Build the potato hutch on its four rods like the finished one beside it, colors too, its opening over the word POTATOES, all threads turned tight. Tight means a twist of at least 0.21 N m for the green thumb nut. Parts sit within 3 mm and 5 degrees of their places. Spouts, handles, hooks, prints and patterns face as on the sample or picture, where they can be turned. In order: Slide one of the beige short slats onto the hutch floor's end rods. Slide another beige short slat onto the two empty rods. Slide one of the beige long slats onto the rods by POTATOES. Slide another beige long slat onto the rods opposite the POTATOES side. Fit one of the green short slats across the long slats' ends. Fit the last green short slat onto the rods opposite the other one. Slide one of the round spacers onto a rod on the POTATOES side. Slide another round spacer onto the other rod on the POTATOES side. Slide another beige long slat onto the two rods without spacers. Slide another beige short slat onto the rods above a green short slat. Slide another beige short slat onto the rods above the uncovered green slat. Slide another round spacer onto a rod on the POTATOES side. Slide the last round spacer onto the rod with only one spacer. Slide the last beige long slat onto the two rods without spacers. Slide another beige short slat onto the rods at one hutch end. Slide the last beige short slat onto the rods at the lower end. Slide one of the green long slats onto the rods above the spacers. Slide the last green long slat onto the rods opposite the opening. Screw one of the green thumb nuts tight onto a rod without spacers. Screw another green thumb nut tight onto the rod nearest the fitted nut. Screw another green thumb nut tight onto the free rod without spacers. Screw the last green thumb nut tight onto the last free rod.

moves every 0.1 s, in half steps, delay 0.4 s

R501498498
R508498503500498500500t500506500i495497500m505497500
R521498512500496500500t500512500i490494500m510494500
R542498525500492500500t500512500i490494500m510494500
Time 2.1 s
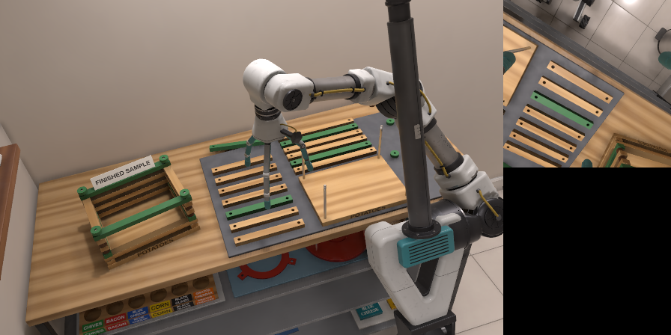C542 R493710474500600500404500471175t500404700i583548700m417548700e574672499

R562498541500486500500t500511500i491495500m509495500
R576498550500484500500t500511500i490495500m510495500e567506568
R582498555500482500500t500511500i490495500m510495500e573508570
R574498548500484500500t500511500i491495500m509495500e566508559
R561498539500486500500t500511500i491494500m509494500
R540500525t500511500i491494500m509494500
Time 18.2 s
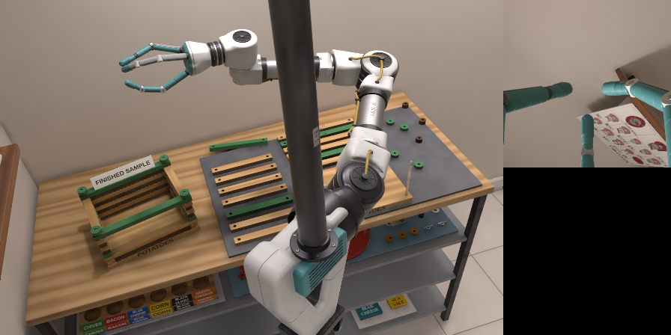C542 R412640499408495462534534412039t500474700i523513700m478513699e564672525

R571676551536498415500e480508508
R577662581536510415500e478506507
R584646604538522416500e478508509
R589626621538532418500e476508508
R591606626536540422500
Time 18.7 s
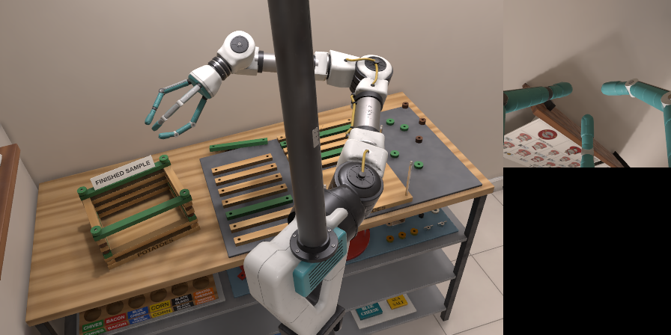C542 R424676488428540444568526432039t500474700i523513700m478513699e561676527

R593584626532546429500
R592562618529548436500
R588542604528548444500
R579528588526544452500
R568516571520538461500
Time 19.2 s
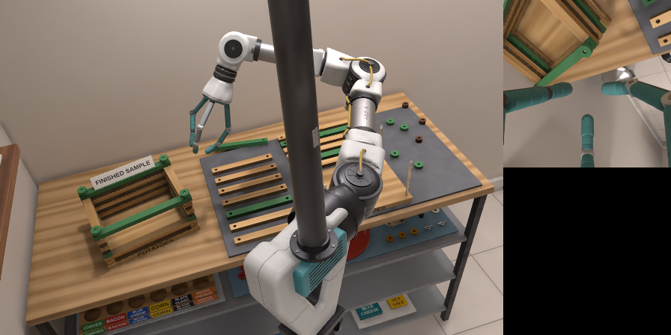C542 R444709511459585468565503424039t500474700i523513700m478513699e557677528

R555510554515532469500
R542504536512524477500
R527502520
R512498508505506493500
hold
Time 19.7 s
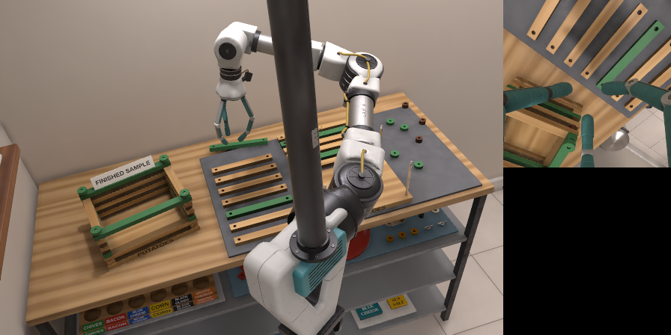C542 R463721535490599494537498407039t500474700i523513700m478513699e555673528

hold
hold
hold
hold
R499496496
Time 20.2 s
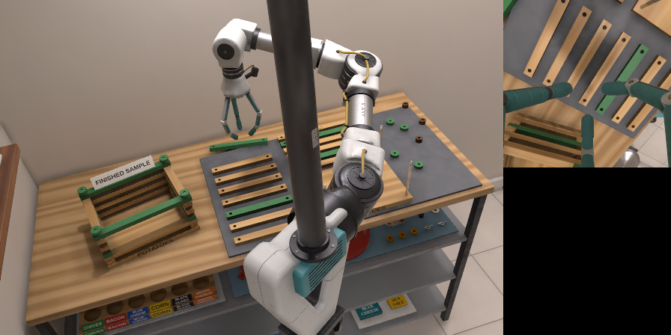C542 R470721541500600500527500404039t500474700i523513700m478513699e554672528

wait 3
R498516506t500499500i501501500m498500501
R494538517m498500501
R490570535m499500500
R489592549
R486608559503502499500
R484614562
R484616564
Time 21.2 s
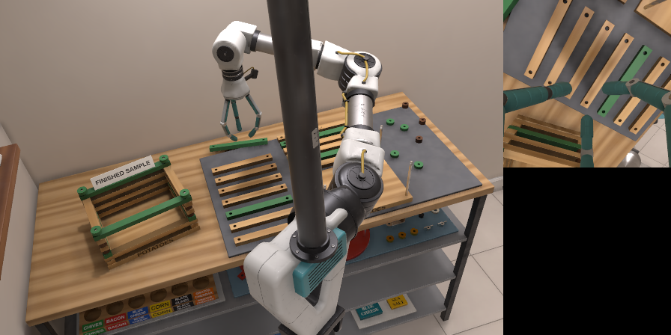C542 R469725543500600500527500404042t500473700i523513700m476513700e554673528

R484616562
R486616563e475536506
R487612559
R488594551
R492574540
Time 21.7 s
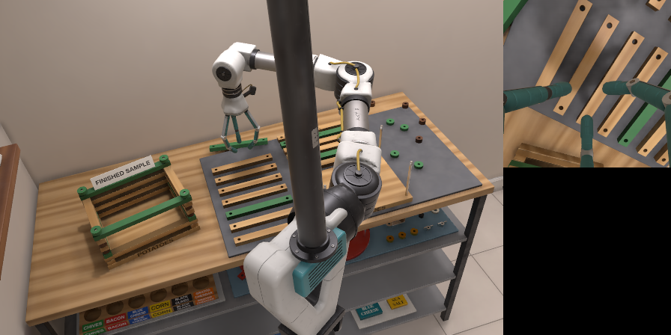C542 R466748556501600500526500403041t500473700i524514700m477513699e551681529

R494542523
hold
hold
hold
R501498496
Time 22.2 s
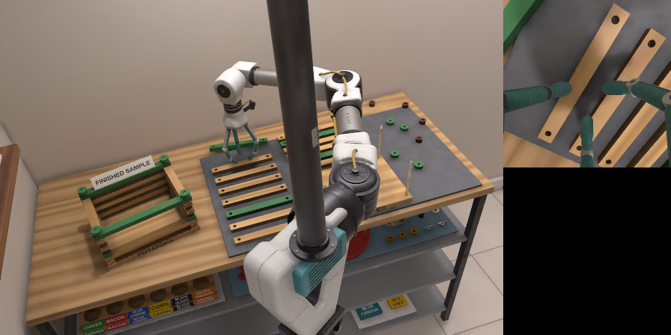C542 R463769567501600500526500403041t500473700i524514700m477513699e545688531

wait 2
R499510497500502500500
R499522497
R501532498
R501534498499500502500
R501530498
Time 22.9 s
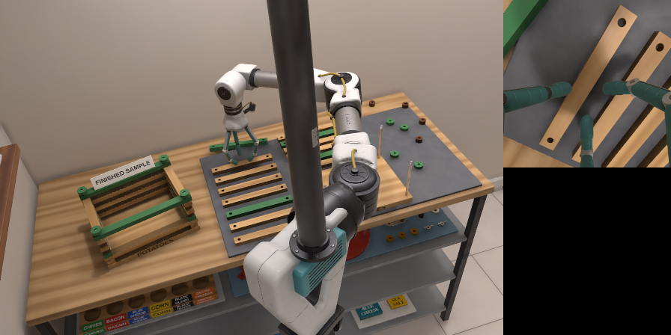C542 R463771568500600500526500403041t500473700i524514700m477513699e544689531

R501526496
R499516497500500500500
hold
hold
hold
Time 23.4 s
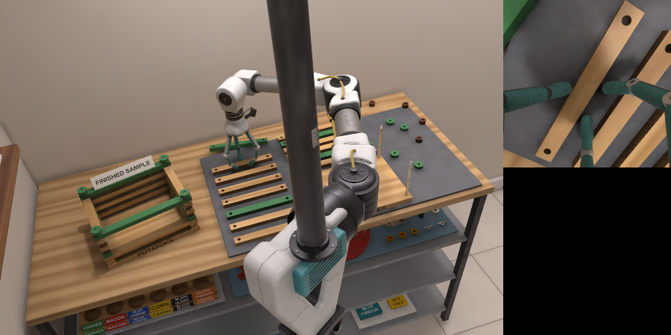C542 R463777568500600500525500403041t500473700i524514700m477513699e544691531

R501496496
hold
Rt500506500i495497500m504498500
hold
Rt500506500i495497500m504498500
Rt500501500i499499500m504497500
Rt500501499m504497500
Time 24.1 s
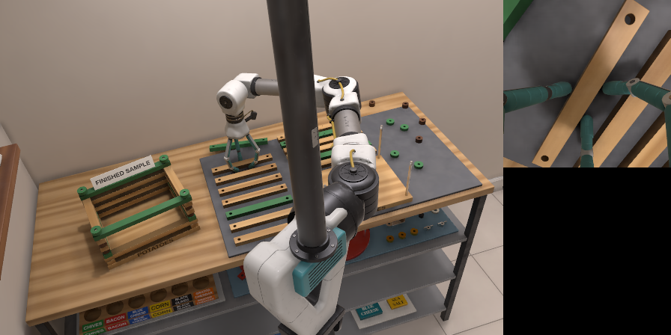C542 R463779568500600500525500403041t500473700i524514700m477513699e543692531

Rm505497500
Rm505497499
Rt500503499i496498499m502498499
Rt500505498i495497498m502497498
Rt500505499
R499488497i498497499
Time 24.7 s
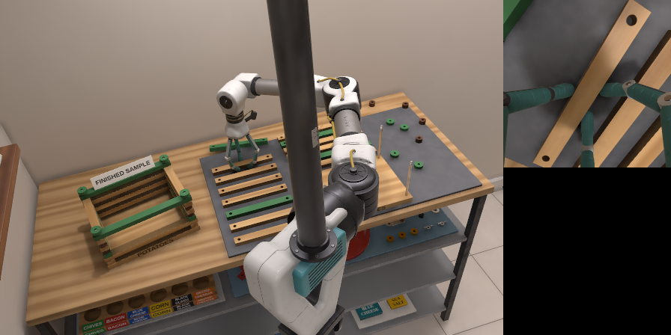C542 R463779568500600500525500403032t500476700i519511700m482511700e543692531

R499470497m502496500
R508446490500494500500
R523422478500484500500
R546410461500468500500
R566410445500452500500i500497500m501496499
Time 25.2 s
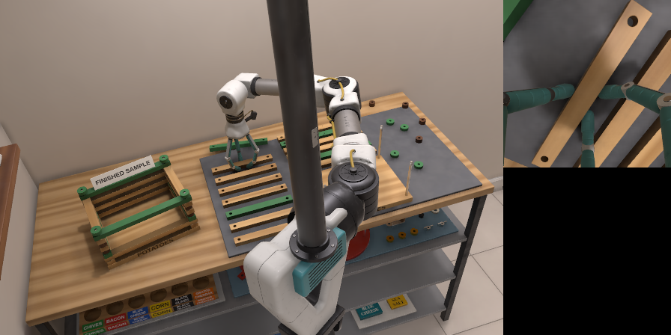C542 R463779568500600500525500403028t500477699i517511699m484510699e543692531

R579414433500440500500
R586420426500434500500
R588420425500434500500
R588420425499434497500
R589420423499434497500
